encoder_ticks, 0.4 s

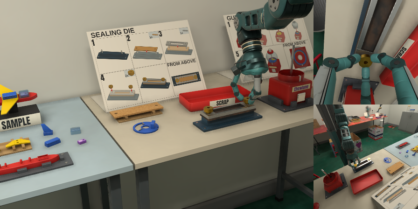R joints 38 38 39 0 -111 -2, 432 -271 69, 10 -6 -99, 80 -59 11, 24, tips 0 -21 152, 18 10 153, -16 9 151. Torso joints 810. Base. Camera -109 801 517, 61 -70 -37, -76 -65 -4
2477,2485,2490,2044,788,2027,24,0,-21,152,18,10,153,-16,9,151,810,0,0,2048

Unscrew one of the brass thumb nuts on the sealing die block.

2423,2421,2615,1758,853,1480,9,0,-4,143,-5,-5,139,2,-2,140,811,0,0,2048
